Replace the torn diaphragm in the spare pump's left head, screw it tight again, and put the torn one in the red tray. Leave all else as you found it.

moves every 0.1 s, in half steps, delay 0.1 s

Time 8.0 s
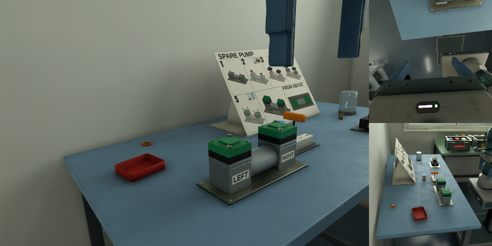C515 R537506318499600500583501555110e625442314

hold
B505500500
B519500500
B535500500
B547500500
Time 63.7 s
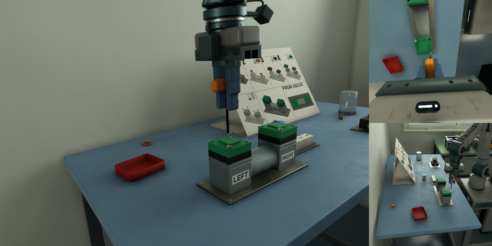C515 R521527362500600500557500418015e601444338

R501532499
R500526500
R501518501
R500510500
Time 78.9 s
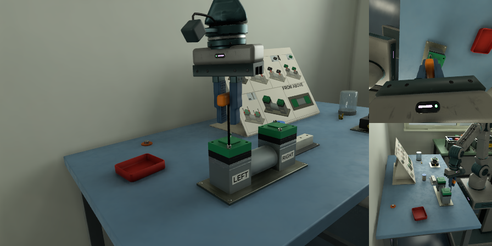C515 R521534362500600500415500552015e601444341

R501504501500462500500
R501504501500484500500
hold
hold
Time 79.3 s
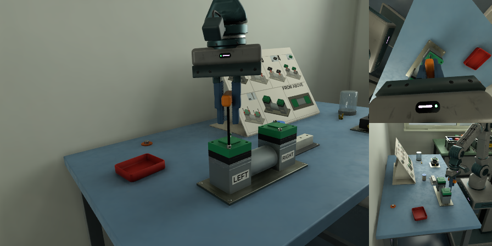C515 R521534362500600500403500525015e601444341

hold
R500496500501510499500
R500488500501526499500
R501488501501562501500
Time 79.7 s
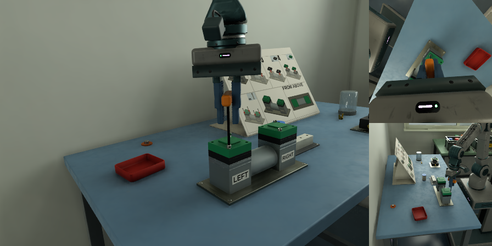C515 R521533362500600500404500527015e600444341

R501492501501598501500
R500498500500618500500
R500500500500620500500
R500500500500620500500
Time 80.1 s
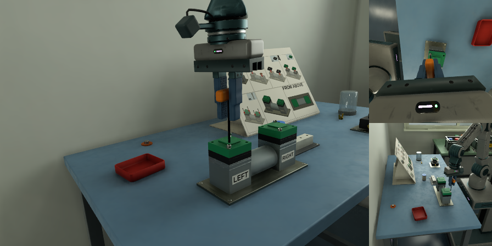C515 R521532362500600500435500576015e601444340

R500500500501622501500
R499500499500622500500
R500500500500620500500
R501500501500620500500
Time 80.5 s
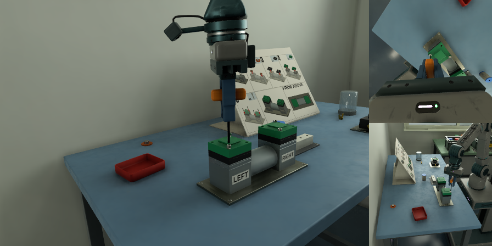C515 R521532362500600500512500599015e601444340

R500500500503622500500
R500500500503622500500
R500500500501622501500
R501500501500622500500
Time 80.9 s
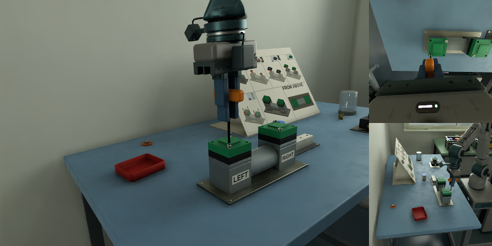C515 R521532362501600500582499558015e600444339

R500500500500622500500
R499500499501620501500
R500500500501620501500
R503498500501620501500
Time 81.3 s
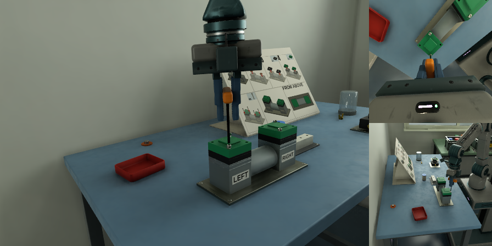C515 R521532362501600500598499478015e600444339

R501498501501618501500
R500500500501598501500
R500500500500574500500
R500502500500556500500
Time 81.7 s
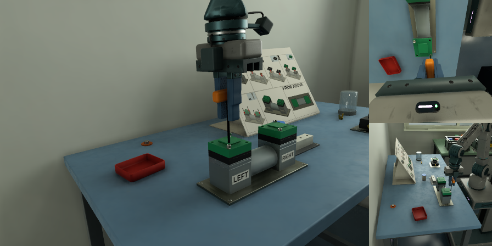C515 R521532362500600500554500416015e601444338

R500504500500546500500
R500508500500532500500
R500512500500520500500
R500510500500510500500
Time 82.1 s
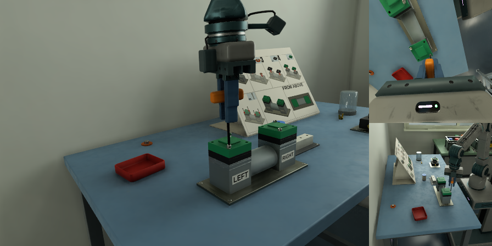C515 R521533362500600500524500403015e600444338

hold
hold
R501502501500452500500
R501502501500406500500
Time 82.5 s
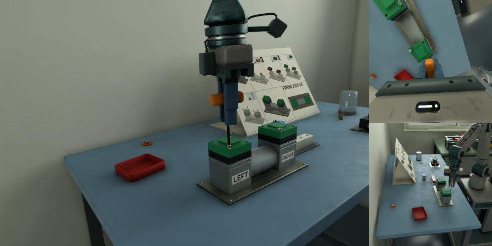C515 R521534362500600500519500402015e600444338

R500502500499380499500
R500502500499378499500
R500502500499378499500
R501502501500376500500
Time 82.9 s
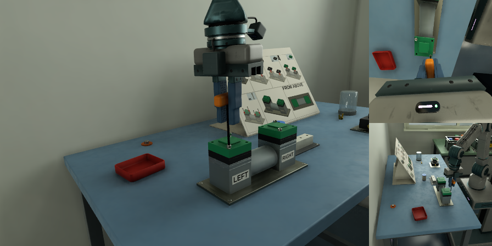C515 R521534362500600500578500438015e600444339

R501502501500376500500
R501504501500378500500
R501504501499378499500
R500504500500378497500
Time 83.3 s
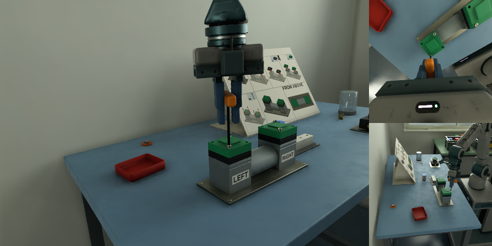C515 R521534362499600500599501517015e600444339

R500504500500378497500
R501504501500378500500
R501504501499378499500
R501504501500378500500
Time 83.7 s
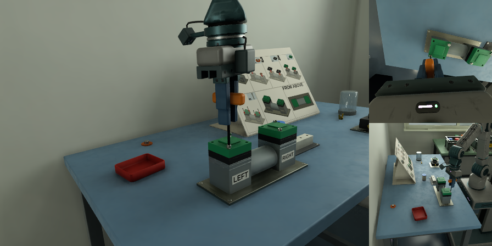C515 R521533362500600500554500584015e600444340

R501504501501378499500
R501504501500376500500
R501504501499376499500
R501504501500378497500
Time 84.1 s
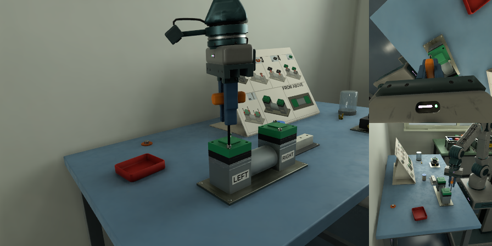C515 R521533362500600500473500596015e601444340

R501504501501378499500
R501504501500378500500
R501504501499378499500
R501504501499378499500
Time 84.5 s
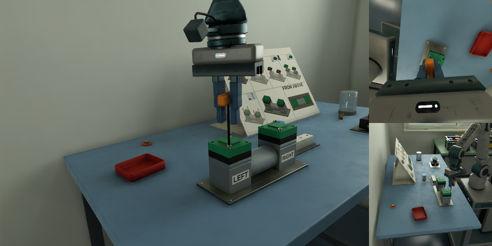C515 R521533362500600500411500545015e601444341

R501504501501376499500
R501504501500380500500
R501504501500392500500
R501504501499410499500
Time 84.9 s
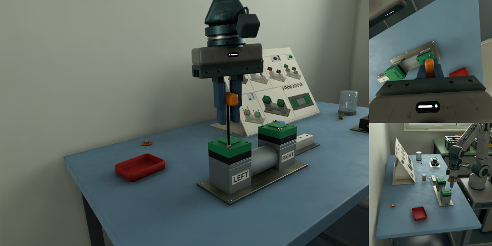C515 R521533362500600500407500464015e601444342

R501504501500444497500
hold
R501504501500496500500
hold
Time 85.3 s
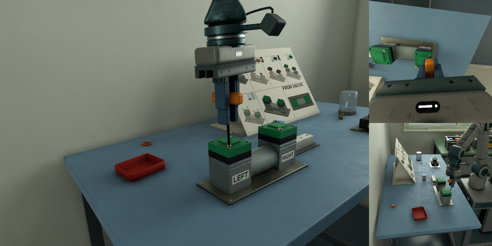C515 R521533362500600500430500429015e601444342

hold
R500496500501510499500
R500488500501528499500
R501488501501564499500
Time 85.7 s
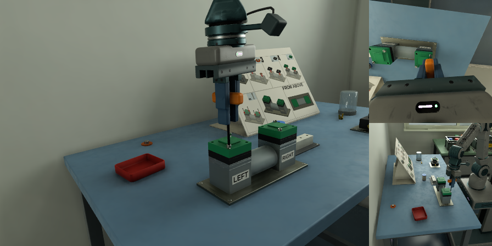C515 R521533362500600500429500430015e601444342

R501492501501598501500
R500498500501616501500
R499500499501620501500
R500500500500622500500
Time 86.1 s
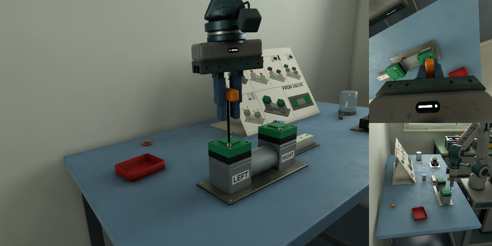C515 R521532362500600500402500481015e602444341

R500500500500622500500
R500500500500622500500
R500500500501620501500
R500500500501620501500
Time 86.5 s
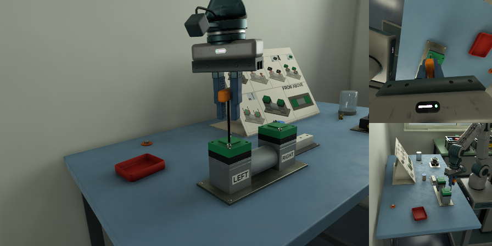C515 R521532362500600500420500560015e601444341

R500500500500620500500
R500500500500622500500
R500500500501622499500
R501498501501622499500
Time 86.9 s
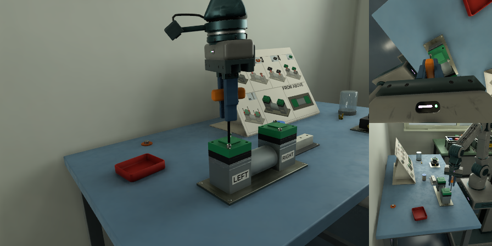C515 R521532362500600500491500600015e601444340

R500500500501622501500
R500500500501622501500
R501500499501620501500
R500498500500620500500
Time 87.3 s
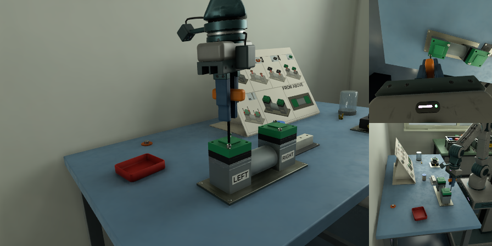C515 R521532362500600500568500573015e601444340

R501500501500622500500
R500500500501622501500
R500500500501622501500
R500500500501620501500
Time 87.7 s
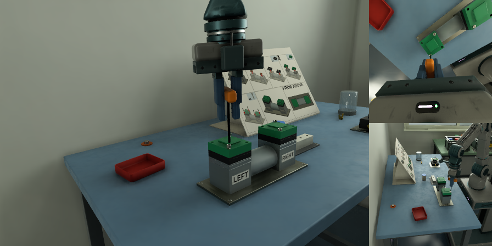C515 R521532362500600500600500499015e601444339

R500500500500622500500
R500500500500620500500
R500500500501616501500
R501500501501590501500
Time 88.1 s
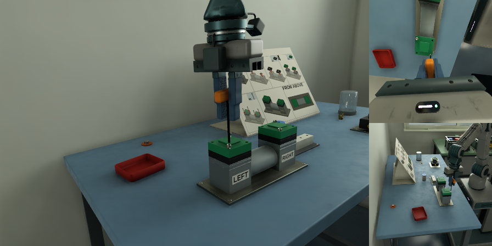C515 R521532362500600500566500425015e600444339

R500502500500562500500
R500508500500536500500
R500514500501520499500
R501510501501510499500
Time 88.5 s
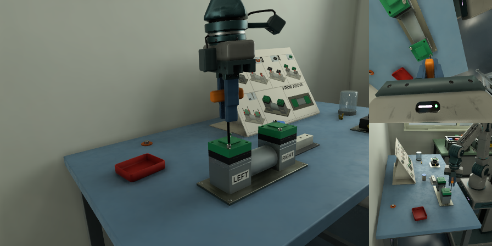C515 R521532362500600500523500403015e600444339

R500504500500504500500
hold
hold
R500502500500452500500
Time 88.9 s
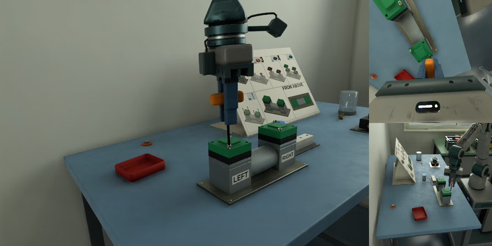C515 R521533362500600500519500402015e600444339

R500502500499406499500
R501502501499380499500
R501502501499378499500
R501502501500376500500
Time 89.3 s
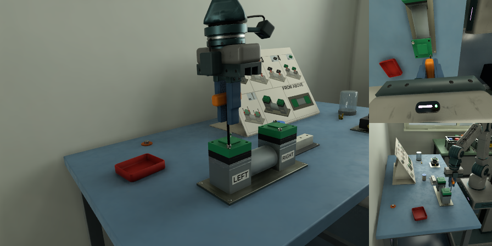C515 R521533362500600500563500423015e600444339

R501502501499376499500
R500502500499376499500
R500502500499376499500
R501502501500376500500
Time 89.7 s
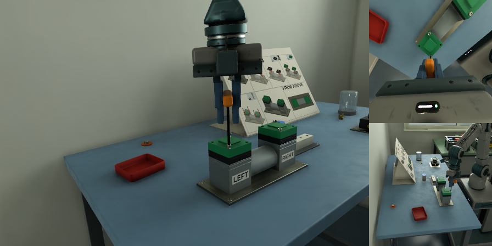C515 R521533362500600500600500496015e600444340

R501502501500378500500
R501502501500378500500
R501502501500378497500
R500502500500376497500
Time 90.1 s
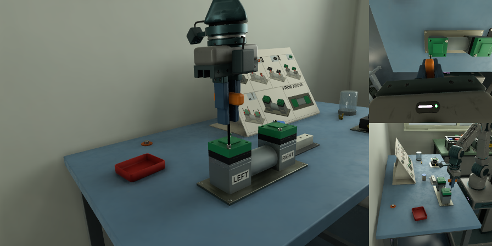C515 R521533362500600500570501571015e601444340

R501502501499376499500
R501504501500376500500
R501504501500378500500
R501504501501378499500
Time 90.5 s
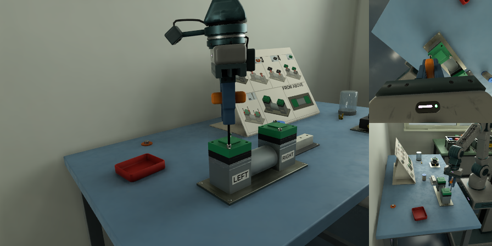C515 R521533362500600499494501600015e601444341

R501504501499378499500
R501504501499376499500
R501504501500376500500
R501504501501378499500
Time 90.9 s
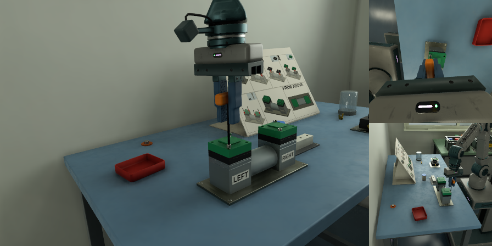C515 R521533362500600499422500562015e601444342

R501504501500378500500
R501504501499378499500
R501504501499378499500
R501504501501390499500
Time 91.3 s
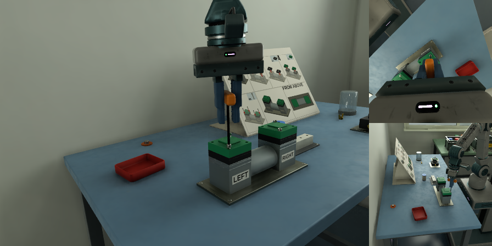C515 R521533362500600500401500484015e601444342

R501504501500410500500
R501504501500446500500
R501504501500476500500
R500504500501494499500
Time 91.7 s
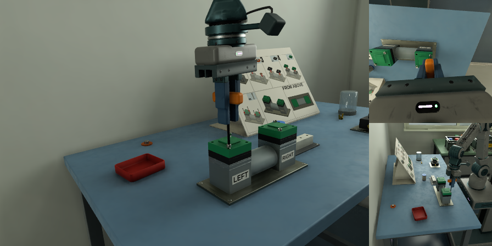C515 R521533362500600500428499430015e601444343

hold
hold
R501496501500512500500
R501488501500528500500
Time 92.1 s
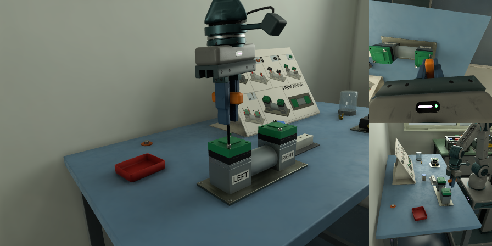C515 R521533362500600500430500428015e601444343

R501488501500564500500
R500492500500596500500
R500498500500616500500
R500500500501620501500
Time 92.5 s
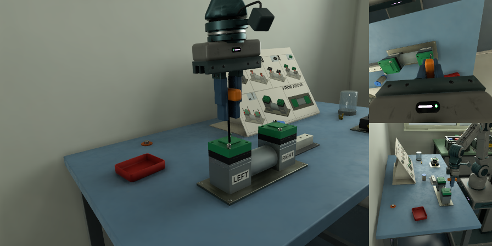C515 R521532362500600500408500461015e602444342

R500500500503622500500
R500500500501622499500
R500500500500622500500
R500500500501620501500
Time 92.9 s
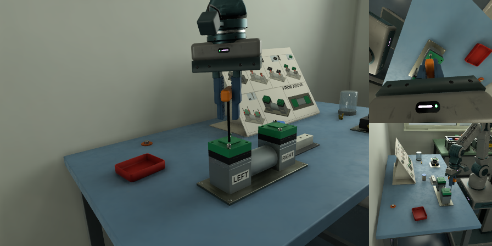C515 R521531362501600500409500542015e601444341

R500498500501620501500
R500500500500622500500
R500500500500622500500
R500500500500622500500
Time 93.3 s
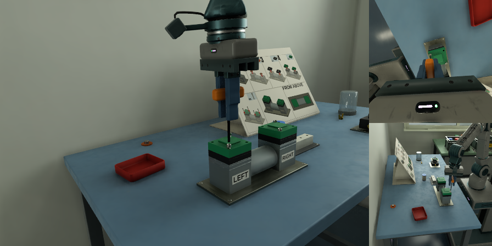C515 R521531362500600500470500596015e601444341

R500500500501620501500
R501500501501622501500
R501500499501620499500
R500500500500622500500
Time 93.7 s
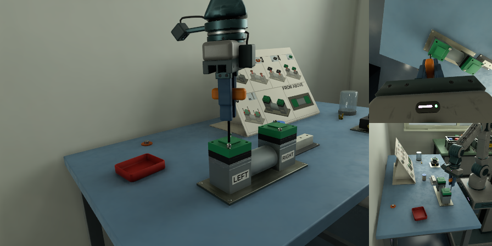C515 R521532362500600500551500586015e601444340

R500500500500622500500
R500498500501622501500
R500498500501620501500
R500500500501620501500
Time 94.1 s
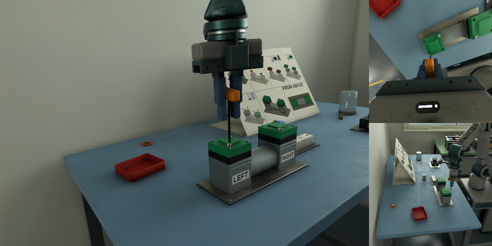C515 R521531362500600500598500519015e601444340

R500500500500622500500
R500500500500622500500
R500500500500620500500
R500500500503614500500
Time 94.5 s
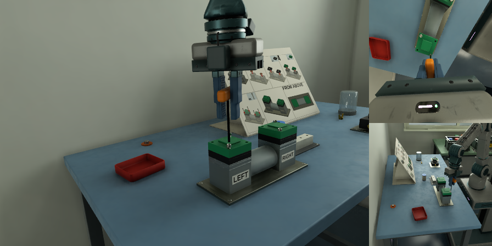C515 R521531362500600500580500440015e601444339

R500500500503590500500
R500504500500562500500
R500510500500536500500
R500512500500522500500
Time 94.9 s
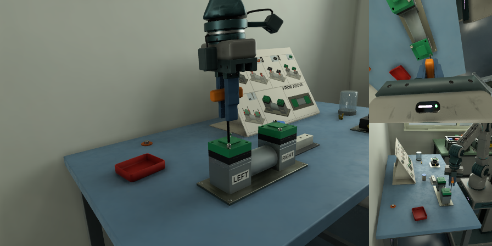C515 R521532362500600500529500404015e601444339

R500510500
hold
hold
R501502501500454500500
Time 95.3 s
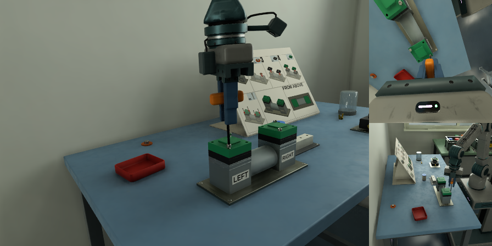C515 R521533362500600500520500402015e600444339

R501502501500408500500
R501502501499380499500
R500502500499378499500
R500502500499378499500
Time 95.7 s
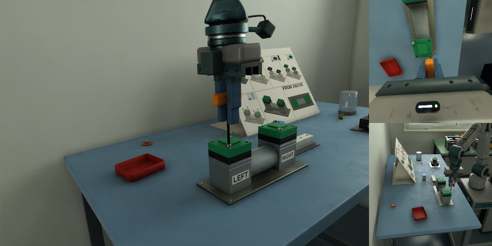C515 R521533362500600500564500423015e600444339

R500502500500376500500
R500502500500376500500
R500502500499378499500
R500504500499378499500
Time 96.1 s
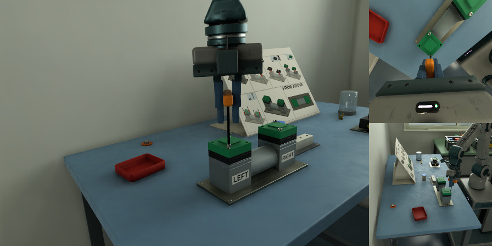C515 R521533362500600500600500496015e601444340

R501504501499376499500
R501504501500376500500
R501504501500378500500
R500504500501378499500
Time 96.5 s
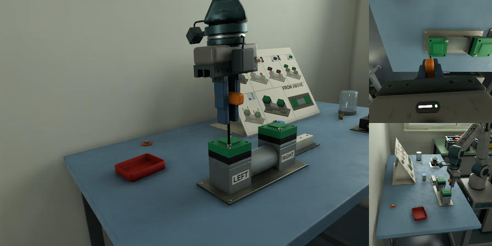C515 R521533362500600500570501572015e601444340

R500504500500378497500
R501504501500376497500
R501504501499376499500
R501504501500378500500
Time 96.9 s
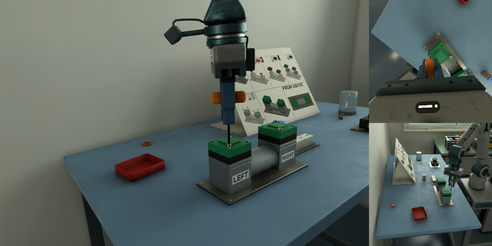C515 R521533362500600500494500600015e601444341

R501504501500378500500
R501504501499378499500
R501504501499376499500
R501504501499376499500
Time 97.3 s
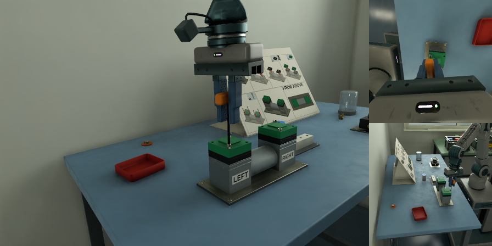C515 R521533362500600500422500563015e601444342

R501504501500378500500
R500504500500378500500
R500504500500380500500
R500504500500390500500
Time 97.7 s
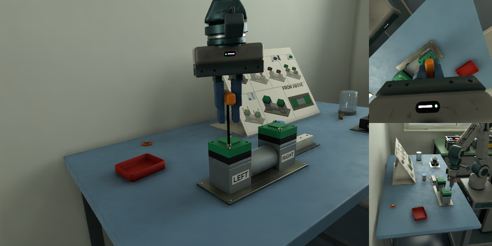C515 R521533362500600500401500484015e601444342

R501504501500408500500
R501504501500444500500
hold
hold
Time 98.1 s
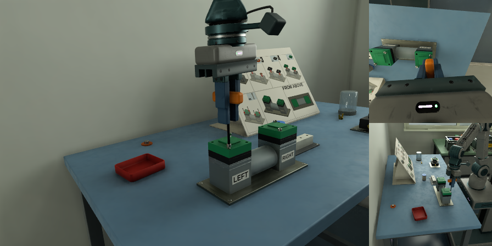C515 R521533362499600500429500430015e602444343

hold
R500496500501510499500
R500488500501528499500
R501488501500564500500
